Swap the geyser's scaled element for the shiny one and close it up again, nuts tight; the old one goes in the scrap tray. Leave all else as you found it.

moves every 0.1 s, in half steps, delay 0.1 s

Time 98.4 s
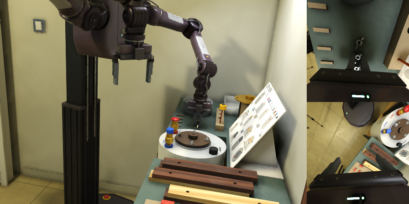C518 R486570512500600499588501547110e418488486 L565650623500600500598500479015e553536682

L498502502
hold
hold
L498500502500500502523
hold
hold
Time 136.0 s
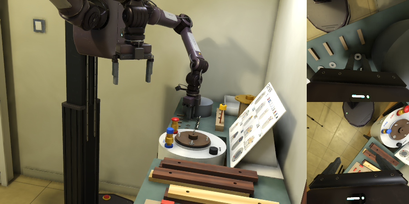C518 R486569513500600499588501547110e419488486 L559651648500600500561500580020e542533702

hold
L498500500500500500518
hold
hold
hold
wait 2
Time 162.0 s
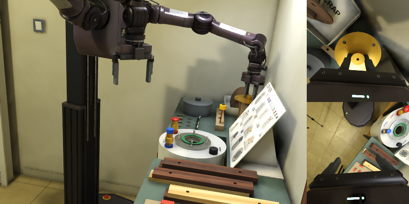C518 R486570513500600499588501547110e418488486 L631616642500600500554500416040e560525655

L492458501
L488432500
L480420503e501450538
L458438506e492452568
L435466511
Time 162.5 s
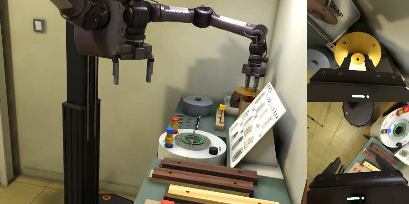C518 R486569513500600499588501547110e418488486 L630603642500600500554500416040e560517663

L425474513
L413476515e471476579
L397478515e463466578
L387480514e457482579
L388480510e458502571
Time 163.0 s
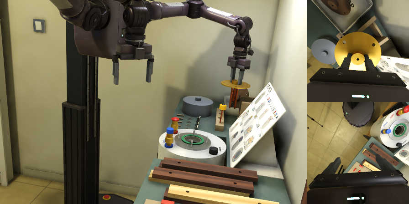C518 R486569513500600499588501547110e418488486 L609597646500600500554500416040e551508689

L392480495e465504552
L397482474e478502529
L409486446e498486500
L422490424e520478469
L432492411e533478449
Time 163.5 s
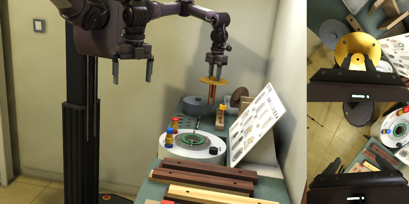C518 R486569513500600499588501547110e418488486 L581594641500600500554500416040e543508702

L438492406e537472436
L440492408e536464426
L444494407e535472420
L450494404e535484408
L455494401e532492400
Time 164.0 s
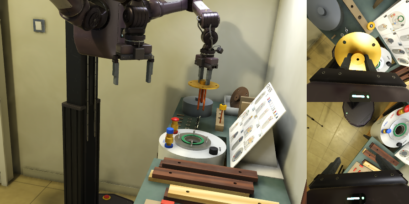C518 R486570513500600499588501547110e418488486 L565594616500600500554500416040e552501685

L463496398e526494397
L469498397e517496394
L473496397e509498394
L473496399e501502395
L473496399e493504394
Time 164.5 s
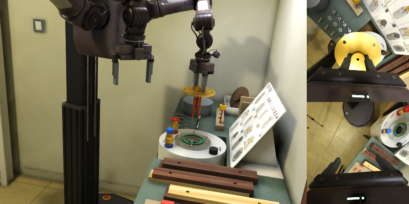C518 R486570512500600499588501547110e418488486 L556594587500600501554501416040e559499656

L476500404e488508401
L483518436e490516429
L492532471e494520460
L500524498
hold
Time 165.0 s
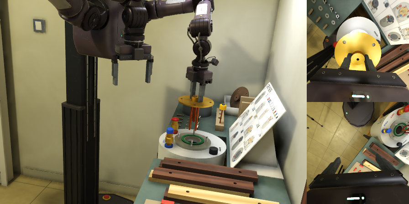C518 R486570512500600499588501547110e418488486 L551599565500600500554500416040e557503635

hold
hold
L496494501
hold
L500494502
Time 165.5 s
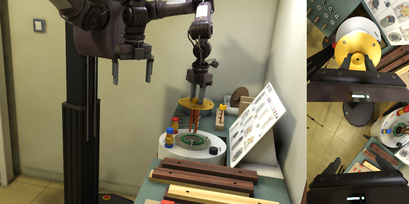C518 R486570512500600499588501547110e418488486 L551601566500600500554500416040e557503635

L505494503
hold
hold
L498494502
hold
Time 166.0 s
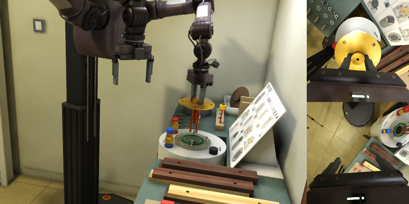C518 R486570512500600499588501547110e418488486 L552601566500600500554500416040e557504635

L498500502
L499520504
L499540504
L499554504
L498562502
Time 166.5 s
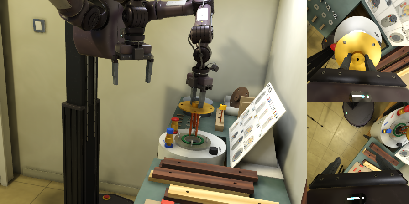C518 R486570512500600499588501547110e418488486 L552606566500600500554500416040e557507634

L499562504
L499562504
L498562502e495532479
L499558504
L498550502
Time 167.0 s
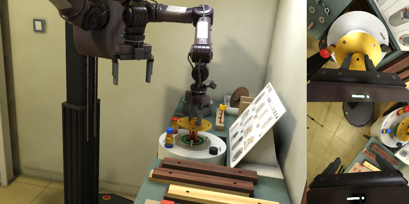C518 R486570512500600499588501547110e418488486 L552625566500600500554500416040e557518629

L499538504
L498516502
hold
hold
hold
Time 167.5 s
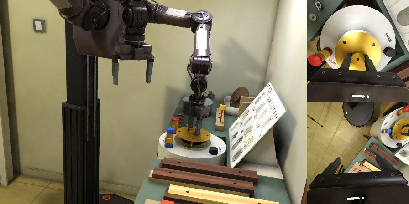C518 R486570512500600499588501547110e418488486 L552635566500600500554500416040e556523627

hold
hold
L501492506
hold
L501492504
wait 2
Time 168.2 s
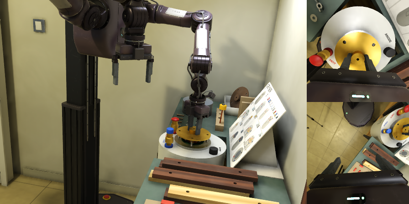C518 R486570512500600499588501547110e418488486 L552635566500600500554500416040e556523628

L498498502
L498500500
L496504503
L496506503
hold
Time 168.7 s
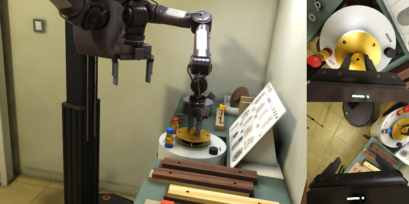C518 R486570512500600499588501547110e418488486 L552636566500600500554500416040e556524627

hold
hold
L500502502
L500510502
L499512504
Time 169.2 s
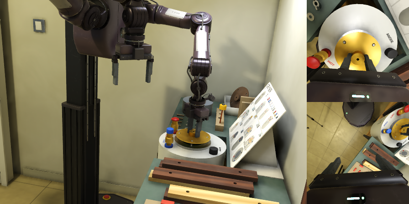C518 R486570512500600499588501547110e418488486 L552638566500600500554500416040e555525627

L499508504
L499504504
L498500502
hold
hold
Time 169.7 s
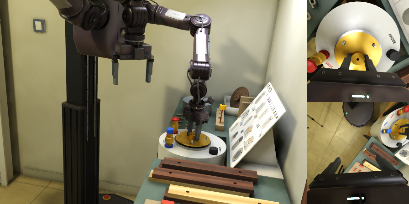C518 R486570512500600499588501547110e418488486 L552641566500600500554500416040e555527626

hold
L498502502500500500517
hold
hold
hold
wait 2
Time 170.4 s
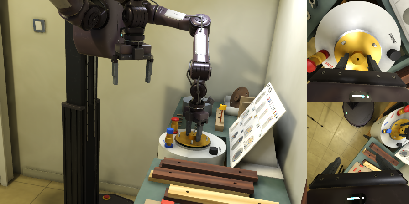C518 R486570512500600499588501547110e419488486 L552641566500600500554500416056e555527626

L501494504
L501484504
L499474504
L499468504
L499462506500494500481
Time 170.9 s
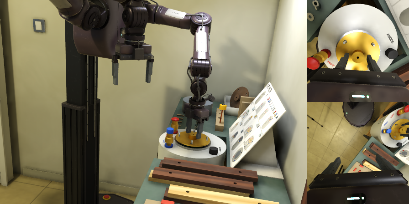C518 R486570512500600499588501547110e419488486 L552637566500600500554500416057e555526627

L500458512500484500500
L503468532500474500500
L506484558500468500500e516486552
L507496574500466500500
L507500578500466500500
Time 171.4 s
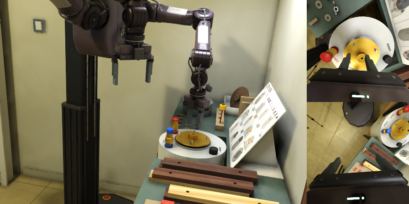C518 R486569512500600499588501547110e419487486 L553630575500600500571500429038e558521636

L508502580500468500500
L507500578500468500500
L505500576500466502500
L501502577500466500500
L495508576500466500500e495502565
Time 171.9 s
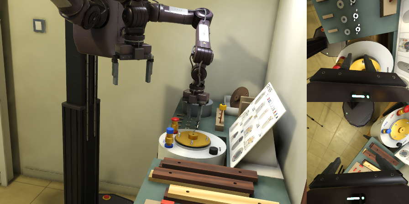C518 R486570512500600499588501547110e419487486 L555630596500600500590500456038e561521657

L491512574500466500500e493500564
L488518568500466500500
L486530557500468500500
L490538540500470500500
L494540517500476500500
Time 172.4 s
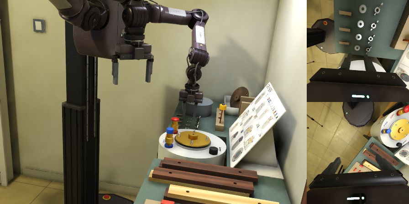C518 R486569513500600499588501547110e418488486 L552636614500600500599500487038e558523674

L499530504502486500500
L500514500500494500500
hold
L496498503500500500500
hold
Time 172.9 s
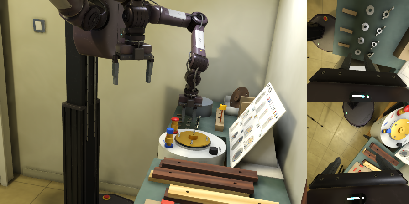C518 R486570512500600499588501547110e418488486 L551642614500600500600500496038e557527674

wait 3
L500500500
hold
hold
L498498500
hold
L498502500
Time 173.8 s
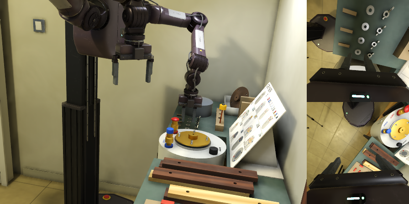C518 R486569513500600499588501547110e418488486 L551642614500600500600500496038e557527674

L500518502
L500536502
L498538500
L498532502
L498520502
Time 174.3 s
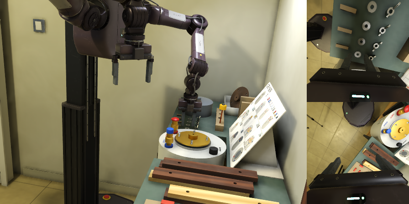C518 R486569513500600499588501547110e418488486 L551648614500600500600500496038e557531672

L498512502e503500490
L498506500e503500490
hold
L498502500500500500462
hold
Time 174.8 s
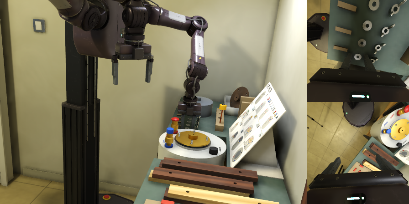C518 R486569513500600499588501547110e418488486 L551651614500600500600500496037e558532670

hold
hold
hold
hold
hold
hold
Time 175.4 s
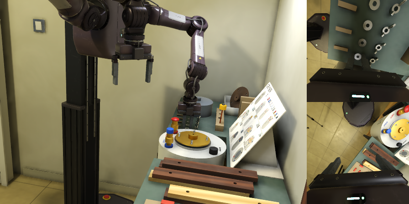C518 R486570513500600499588501547110e419488486 L551651614500600500600500496020e558532670

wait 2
L500476502
L502450500
L504428487
L508420473
L519434449e511470464
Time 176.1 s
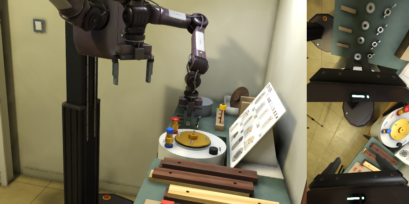C518 R486570513500600499588501547110e418488486 L552642613500600500600500496020e558528673

L524454426e515476433
L518474413
L503486413
L493492422
L489498435
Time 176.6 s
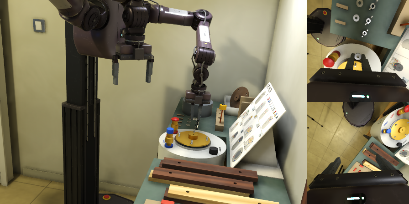C518 R486570512500600499588501547110e419488486 L557630593500600501600500496020e561523657

L491510451
L493520467
L496524484
L498524498
L500514502
